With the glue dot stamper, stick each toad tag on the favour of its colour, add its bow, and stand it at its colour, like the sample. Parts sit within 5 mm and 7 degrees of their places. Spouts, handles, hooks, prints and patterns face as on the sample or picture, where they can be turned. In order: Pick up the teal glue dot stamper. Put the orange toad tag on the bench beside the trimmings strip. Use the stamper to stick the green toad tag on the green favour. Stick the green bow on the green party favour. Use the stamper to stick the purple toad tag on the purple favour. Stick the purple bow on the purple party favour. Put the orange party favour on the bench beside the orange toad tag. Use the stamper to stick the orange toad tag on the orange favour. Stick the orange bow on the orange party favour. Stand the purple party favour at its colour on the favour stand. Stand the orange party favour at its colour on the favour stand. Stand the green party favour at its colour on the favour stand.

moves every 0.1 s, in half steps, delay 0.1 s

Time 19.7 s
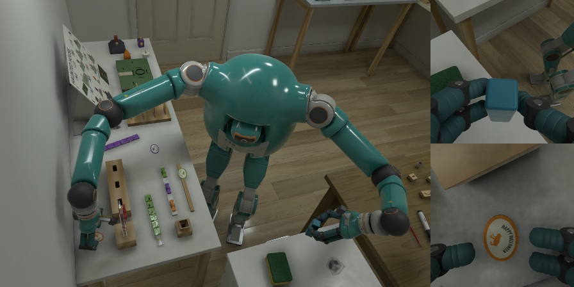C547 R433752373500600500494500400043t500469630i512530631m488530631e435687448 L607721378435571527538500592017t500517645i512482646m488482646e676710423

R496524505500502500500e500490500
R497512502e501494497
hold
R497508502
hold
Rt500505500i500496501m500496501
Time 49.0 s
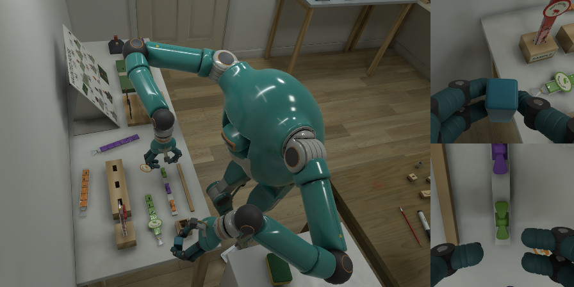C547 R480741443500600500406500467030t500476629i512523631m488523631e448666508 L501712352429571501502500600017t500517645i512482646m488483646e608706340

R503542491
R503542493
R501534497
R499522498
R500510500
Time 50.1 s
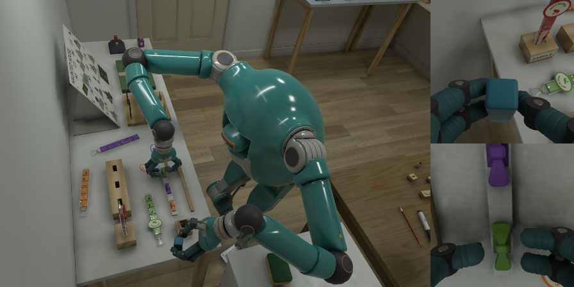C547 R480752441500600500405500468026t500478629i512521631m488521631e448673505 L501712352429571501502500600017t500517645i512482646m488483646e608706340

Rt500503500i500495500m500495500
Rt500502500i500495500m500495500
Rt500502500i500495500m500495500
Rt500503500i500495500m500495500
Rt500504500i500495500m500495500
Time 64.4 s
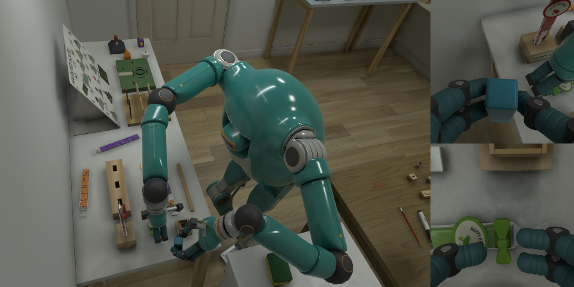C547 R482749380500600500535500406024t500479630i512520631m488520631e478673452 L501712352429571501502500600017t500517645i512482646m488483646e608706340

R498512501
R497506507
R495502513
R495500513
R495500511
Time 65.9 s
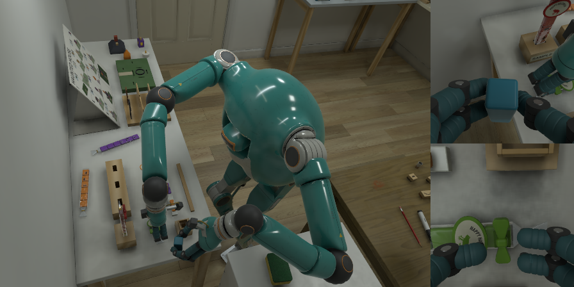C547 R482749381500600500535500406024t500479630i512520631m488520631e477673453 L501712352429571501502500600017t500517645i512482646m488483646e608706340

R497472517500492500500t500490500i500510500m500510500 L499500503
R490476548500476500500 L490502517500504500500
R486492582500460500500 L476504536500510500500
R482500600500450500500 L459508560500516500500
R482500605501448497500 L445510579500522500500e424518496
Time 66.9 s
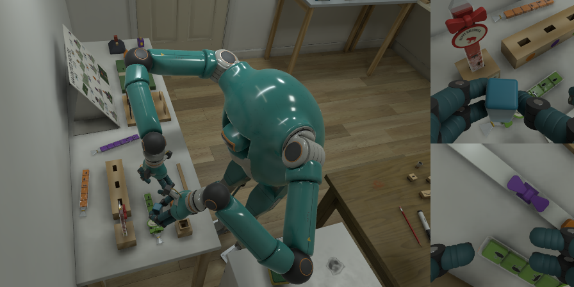C547 R475744421500600499588500452044t500469630i512530631m488530631e455660486 L482716382433571521530500595017t500517645i512482646m488483646e582711341

R484500603502450499500 L439510591500528500500
R484500603502448499500 L440512593501528502500
R484498603502448499500 L439512591501526502500
R484498603502448499500 L439512591500526500500
R484500603502448499500e505490606 L439510591500526500500
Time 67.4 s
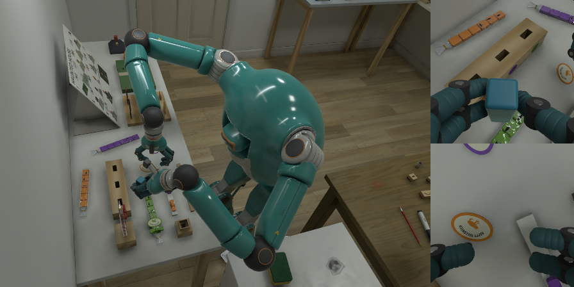C547 R471744450500600500600500498044t500469630i512530631m488530631e449659513 L465719407440571537553500585017t500517645i512482646m488483646e558714349

R485500598500450500500e515492602 L440512593500526500500
R487498590500454500500e520496596 L440512593500526500500
R490498570502464499500e520498574 L439510591501526502500e426496566
R493500546502476499500e516498547 L438512589501526502500e429496569
R496500522500488500500 L439514588500524500500
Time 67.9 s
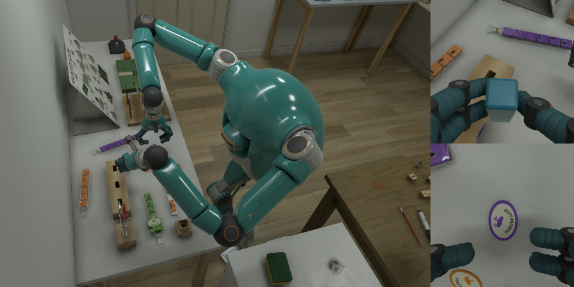C547 R467744473500600500593500537044t500469630i512530631m488530631e453657539 L449722432451571551572500569017t500517645i512482646m488483646e536713365

L445508582500522500500
L458508566500518500500
L472504544501512502500
L485502520501506502500
L496500505
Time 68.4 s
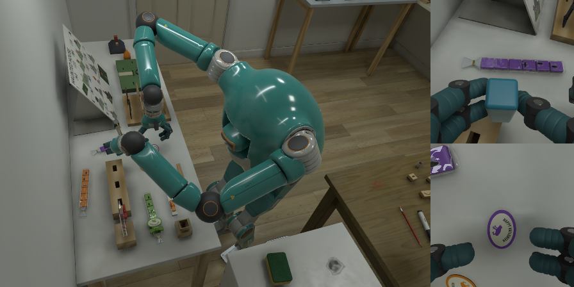C547 R467744474500600500592500540044t500469630i512530631m488530631e455657543 L437724450461571559583500556017t500517645i512482646m488483646e522709381

hold
hold
hold
hold
R501520497500504500500 L489506512
R501540494500508500500 L479512529
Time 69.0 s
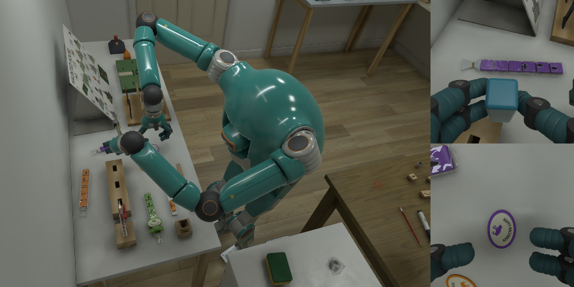C547 R467744474500600500592500540044t500469630i512530631m488530631e455657543 L437724450460571559583500556017t500517645i512482646m488483646e522709381

R503550493500510500500 L469516543
R501546494500508500500 L465518551
R502536496 L463520555
R500524500 L463522555
R500514500 L465524548
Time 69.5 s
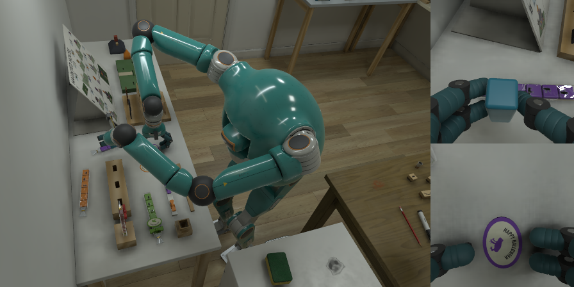C547 R467755473500600500594500534044t500469630i512530631m488530631e452663538 L428729463461571559583499556017t500517645i512482646m488483646e516706393

L473526538
L484526523
L494522509
L498520501
L499518498
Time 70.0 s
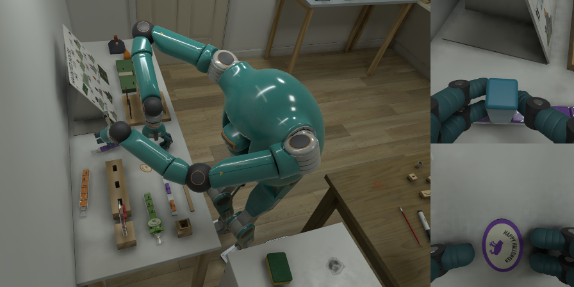C547 R467756473500600500594500534044t500469629i512530630m488530630e451664538 L423735470461571559583500556017t500517645i512482646m488483646e513705404

L501514497
hold
Rm500501501
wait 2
L501516497
L501520497
Rt500501500
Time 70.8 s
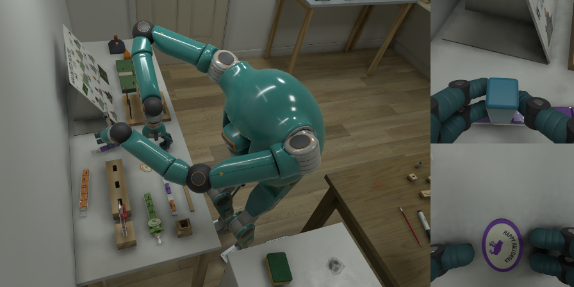C547 R467756473500600500594500534044t500469629i512530630m488530630e451664538 L423736470460570559583500556017t500517645i512483646m488483646e513705404

hold
hold
Rt500506501i500495501m500496501 L499504496
R500502500t500506500 L501488494
Ri500495500m500495500 L505464489499498498500e499492488
Rt500503500i500495500m500495500 L514444478500494500500
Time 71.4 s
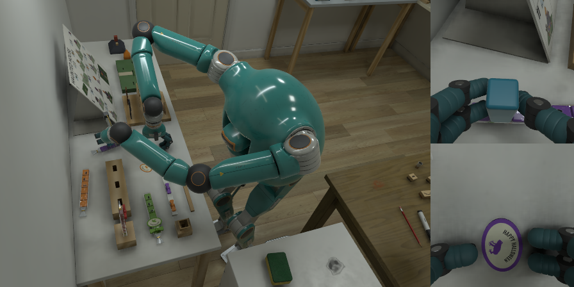C547 R467756473500600500594500534038t500473630i512527631m488528630e451664538 L423735470460571559583500556017t500517645i512483646m488483646e513705403

Ri500495500m500495500 L534454450500488500500
Rt500502500i500495500m500495500 L550472424500482500500
Rt500502500i500495500m500495500 L556480412500480500500
R500502500t500503500i500495500m500495500 L557480414500482500500e547524417
Rt500499500i500499500m500499500 L557480414500482500500e550522424
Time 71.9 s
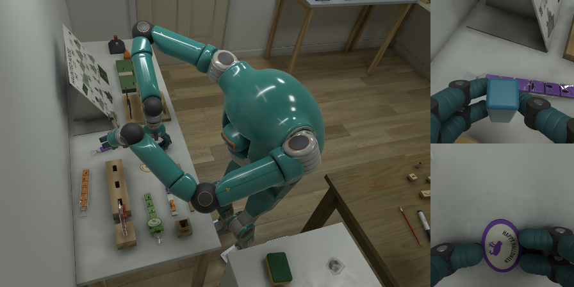C547 R467756473500600500594500534028t500476629i512521630m488521630e451664538 L433725455453571553575500566017t500517645i512483646m488483646e520708385

R500502500t500502499i500498499m500498499 L557480414501480497500t500474487i500522490e552516428
R500492500t500505497i500496498m500496498 L557480414501480497500e554510431
R498480501500498500500t500506497 L557480414500480500500e557508434
R490468500500482500500t500507497i500494498m500494498 L557480414500480500500e559504437
R481464501500462500500 L557484414499480498500e562502442
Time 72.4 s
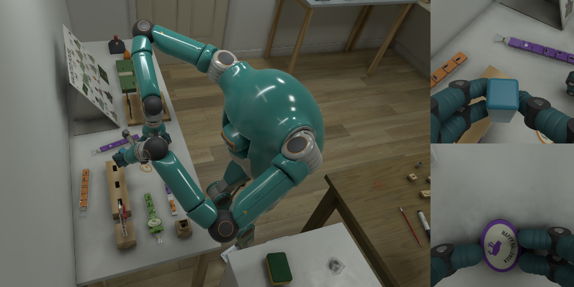C547 R467754473500600500594500535028t500476629i512520631m488521631e452663539 L448719431444570544562500579017t500517645i512483646m488483646e534712366

R471472500500440500500 L557484414499480498500e566500444
R466484499502424499500 L557486414502480499500e570500447
R461490500502418499500e503492505 L558488411502480499500e574498452
R458490500499416498500e505490507 L556488412500480500500
R460490501499416498500 L557492414499480498500
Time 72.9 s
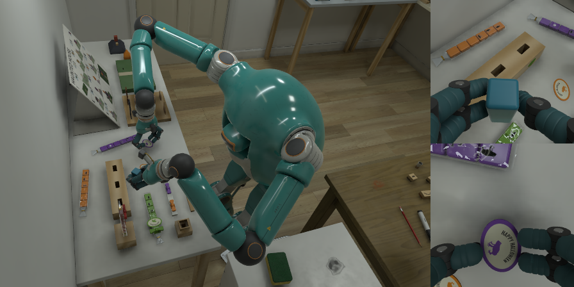C547 R459747473500600500561500579027t500476630i512520631m488520631e453659541 L464715407437570532545500589017t500517645i512483646m488483646e553712351

R462490502500416500500 L559496413499480498500
R461488500500416500500 L559494413500480500500
R461490500500416500500 L559496413500480500500
R460490501500414500500e501496502 L556496412500480500500
R460490501499414498500 L556496412500480500500e590488486
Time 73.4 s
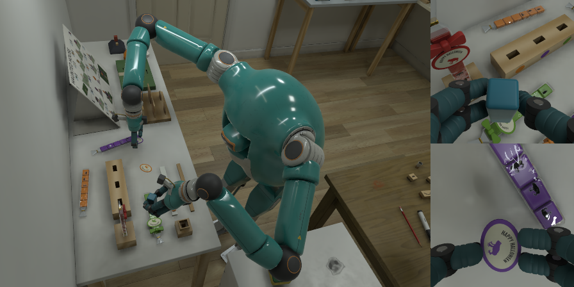C547 R448744473500600500488500599027t500476630i512520631m488520631e454659543 L480713384432570520528500596017t500517645i512483646m488483646e576710341

R460490498499416498500 L559498413500480500500e592488492
R461492500500416500500 L559500413501480497500e587486496
R461488500498416501500 L556496415499480498500
R461490503500416500500 L550498421500482500500
R460488501500416500500 L538498439500486500500
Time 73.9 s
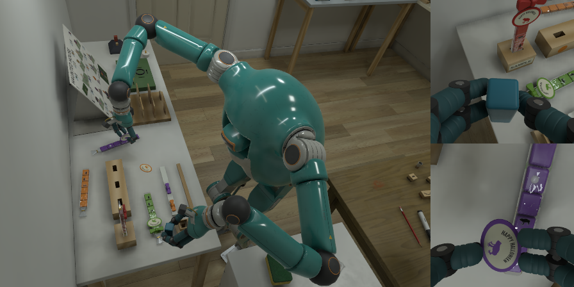C547 R438742473500600500421500562027t500476630i512520631m488520631e454659542 L496712360430571507510500600017t500517645i512483646m488483646e601706339

R461490500500414500500 L526500460500490500500
R461490500499414498500e498500494 L512500479500494500500
R461490500499416498500e498496490
R461488500500418500500
R462490502500422500500 L501502502499500498500
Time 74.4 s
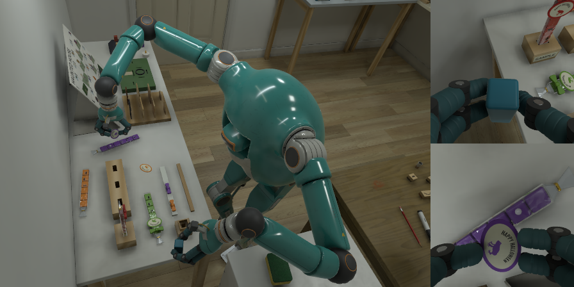C547 R427738474500600500401500488027t500476630i512520631m488520631e453660541 L502711350429570501502500600017t500517645i512483646m488483646e609705340

R471492500500440500500
R480496499500460500500 L500500500
R490498500500478500500
R498500501
hold
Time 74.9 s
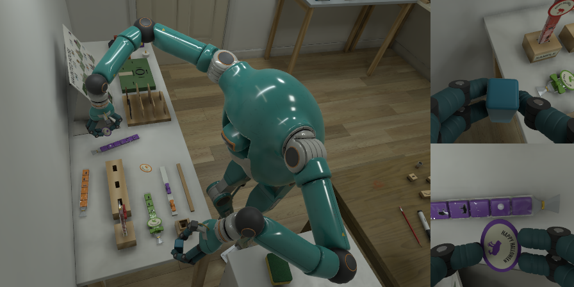C547 R420737474500600500418500443027t500476630i512520631m488520631e452661539 L502712350429571501502500600017t500517645i512483646m488483646e609704340

hold
R504516495500502500500
R506534488500504500500
R509552484500504500500
R509558484500504500500
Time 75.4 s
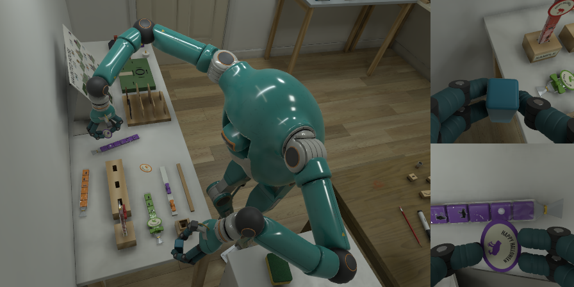C547 R421740473500600500417500444027t500476630i512520631m488520631e452662538 L502712350429571501502500600017t500517645i512483646m488483646e609704340

R508552490
R505538494
R502526496e498504494
R500520500
R500510500
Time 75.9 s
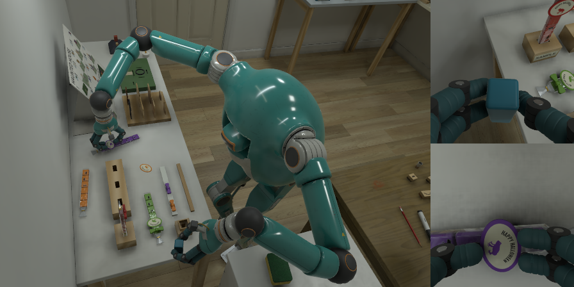C547 R423752470500600500416501446027t500476630i512520631m488520631e450667534 L502712350429571501502500600017t500517645i512483646m488483646e609704340

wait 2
R500504500t500506498i500496499m500496499
R500502500t500502499i500498499m500498499
Rt500499500i500501500m500501500
Rt500498500i500502500m500502500
R501500502t500496500i500504500m500504500
Rt500495500i500506500m500506500
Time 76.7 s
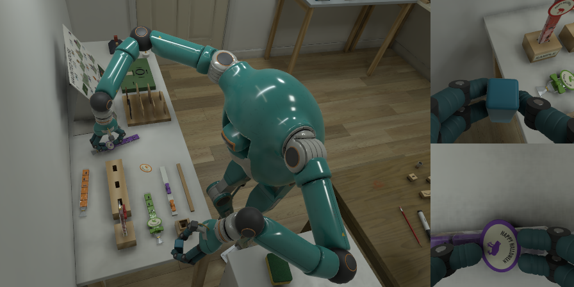C547 R422753470500600500416500446028t500475629i512520630m488520630e450667534 L502712350429571501502500600017t500517645i512483646m488483646e609704340

Rt500493500i500511500m500510500
Rt500496500i500510500m500510500
R500498500t500498500i500509500m500509500
R500494500i500506501
R499490498t500501500i500501501m500501501
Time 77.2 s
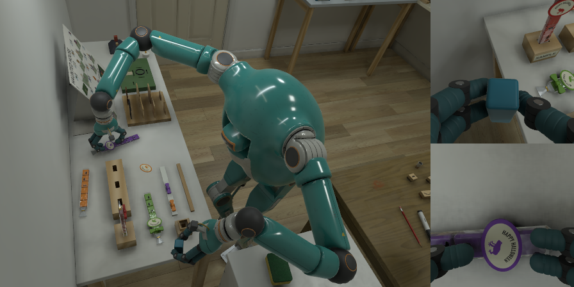C547 R423753470500600500416500446046t500468629i512531630m488531630e450667534 L502712350429571501502500600017t500517645i512483646m488483646e609704340

R499490498i500497500m500498500
Rm500497500
Ri500497500m500497500
hold
hold
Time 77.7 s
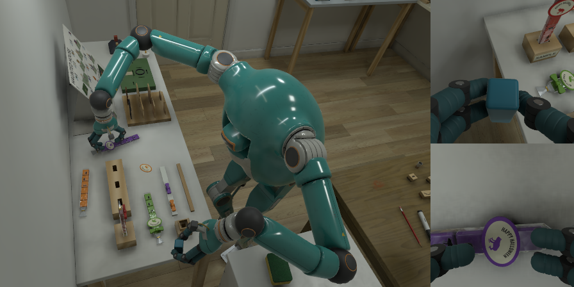C547 R422751470500600500416500446044t500469629i512530631m488530630e450667534 L502712350429571501502500600017t500517645i512483646m488483646e609704340

Rt500506500i500496500m500496500
Ri500495500m500495500
Ri500495500m500495500
Rt500503500i500495500m500495500
Ri500495500m500495500
Rt500502500i500495500m500495500
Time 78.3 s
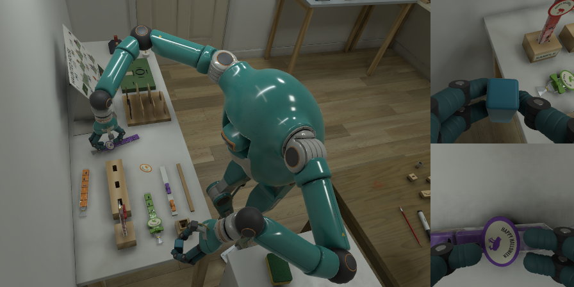C547 R422751470500600500416500446032t500475630i512524631m488524630e450667534 L502712350429571501502500600017t500517645i512483646m488483646e609704340

Rt500502500i500495500m500495500
Rt500503500i500495500m500495500
Rt500503500i500495500m500495500
Rt500504500i500495500m500495500
Rt500504500i500495500m500495500
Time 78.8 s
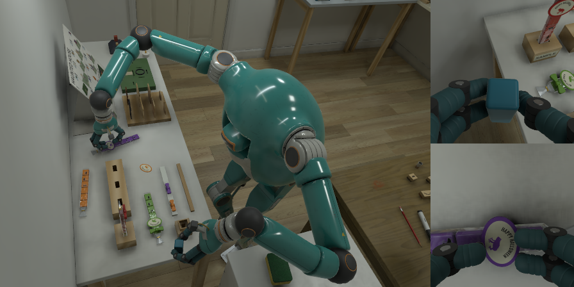C547 R422751470500600500416500446021t500479630i512517631m488517630e450667534 L502712350429571501502500600017t500517645i512483646m488483646e609704340

Rt500504500i500495500m500495500
Rt500504500i500495500m500495500
Rt500504500i500495500m500495500
Rt500504500i500495500m500495500
Rt500505500i500495500m500495500
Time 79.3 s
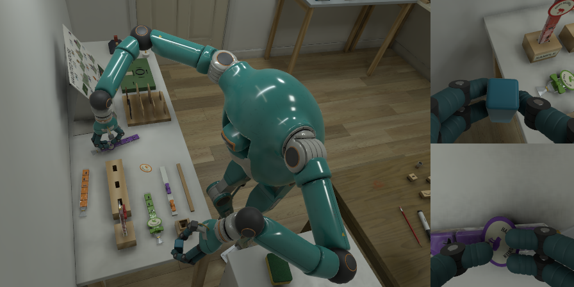C547 R422751470500600500416500446008t500484630i512510631m488510630e450667534 L502712350429571501502500600017t500517645i512483646m488483646e609704340

Rt500505499i500495500m500495500
Rt500505499
Rt500505500
R501502502t500504500
R503504501t500504500
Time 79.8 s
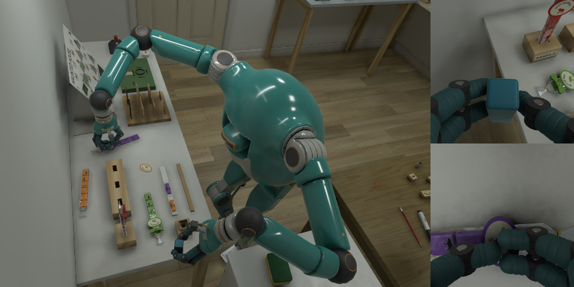C547 R422751470500600500416500446000t500491630i512505631m488505630e450667534 L502712350429571501502500600017t500517645i512483646m488483646e609704340

R503508501t500503497i500496498m500496498
R501514502t500508493i500492495m500492495
R501522502t500513489i500487492m500487492
R501528502t500510493i500491495m500491495
R503536505t500508495i500493497m500493497
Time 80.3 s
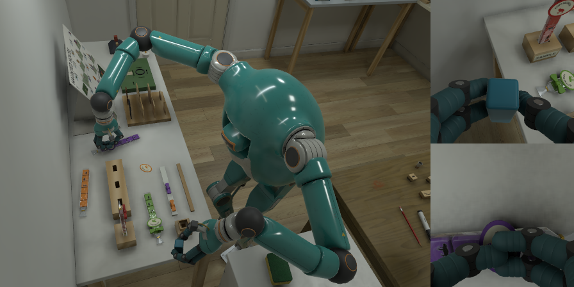C547 R422753470500600500416500446000t500496626i512501628m488501628e450668534 L502712350429571501502500600017t500517645i512483646m488483646e609704340

R505542507t500511493i500491496m500491496
R506542508t500511494i500492497m500492497
hold
R507540510t500510496
hold
R507538510t500509498i500494500m500494500
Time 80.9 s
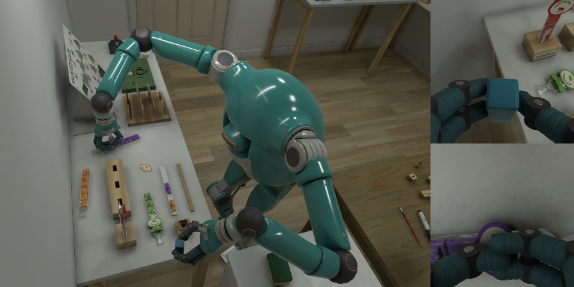C547 R422754470499600499416498446000t500497623i512499624m488499624e450668534 L502712350429571501502500600017t500517645i512483646m488483646e609704340

R506530508t500506499i500496501m500496501
R506522508t500505500i500497502m500497502
R505514507t500503501i500498502m500498502
R503506505i500498502m500498502
R502502503t500503500i500498501m500498501
R502496503t500503499i500498500m500498500
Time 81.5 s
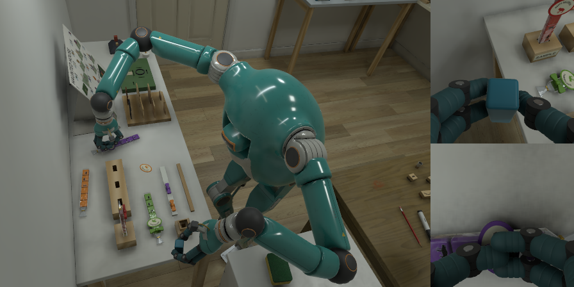C547 R423753470500600500416500446000t500496626i512500627m488500627e450668534 L502712350429571501502500600017t500517645i512483646m488483646e609704340

R501488502
R500482500t500502499i500499499m500499499
Ri500499499
R500496500m500499499
Rm500498499
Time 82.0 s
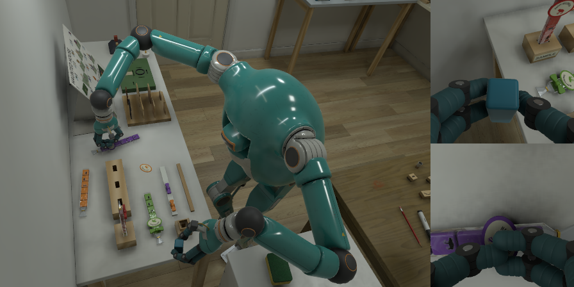C547 R423750470500600500416500446000t500496627i512501629m488501629e450667535 L502711350429571501502500600017t500517645i512483646m488483646e609704340

Ri500498499
hold
Rt500501500i500499500m500499500
R502496499t500499501i500501501m500501501
R505482497500502500500t500493501i500508501m500508501
R515470490t500485502i500517502m500517502
R540472470500504500500t500481502i500515501m500515501e501476487
R565478453500506500500i500516500m500516500e498478477
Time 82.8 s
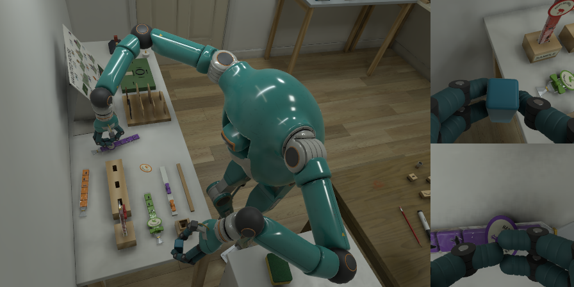C547 R424747469500600500415500447001t500489629i512508630m488508630e450665535 L502712350429571501502500600017t500517645i512483646m488483646e609704340

R575478443500508500500t500493500i500509500m500509500
R578478441500510500500
R579482443500510500500
R581484441500508500500
R581488441500508500500e498486438
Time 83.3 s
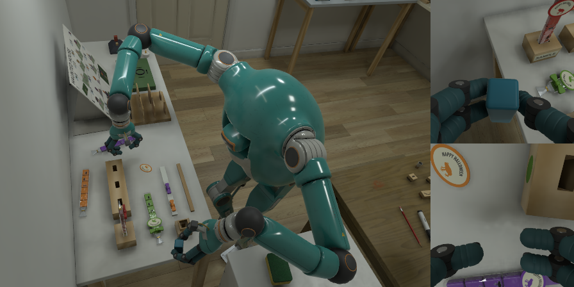C547 R444741455500600500412500453029t500476629i512522631m488522631e449661526 L502712350429571501502500600017t500517645i512483646m488483646e609704340

R580494440500508500500
R580498440500508500500
R583502440500508500500
R581504441500510500500
R580508440499510498500e513500420
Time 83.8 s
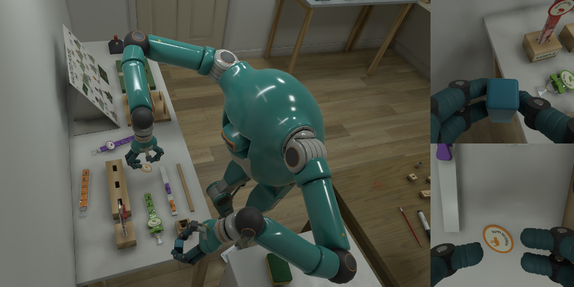C547 R466739438499600500408499460030t500476630i512523631m488523631e450659508 L502712350430571501502500600017t500517645i512483646m488483646e609704340

R577508442499508498500 Lt500473486i500522491
R568508451500506500500
R550506463500506500500
R532504476
R515502490
